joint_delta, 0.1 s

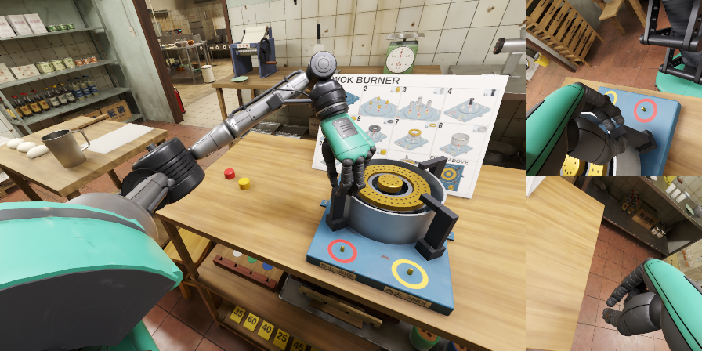R joints 112 72 -92 109 75 -70 41, 548 -297 178, -1 0 -100, 100 0 -1, 0, tips 15 38 124, 16 55 126, 6 44 74, -10 40 66, -21 39 60. L joints 75 50 -49 88 111 -104 -76, 479 214 147, 2 -1 -100, 45 89 0, 14, tips 15 -32 124, 24 -61 125, 5 -61 125, -10 -43 56, -22 -42 51. Torso joints 221. Base. Head 43 30. Camera 135 62 446, 55 60 -58, 68 -73 -10

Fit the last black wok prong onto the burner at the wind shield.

R500499500501500499501500t500500500i500500500m500500501r500500501l500500500 L512549535516517509560518t500511500i500489500m500489500r500502504l500501503
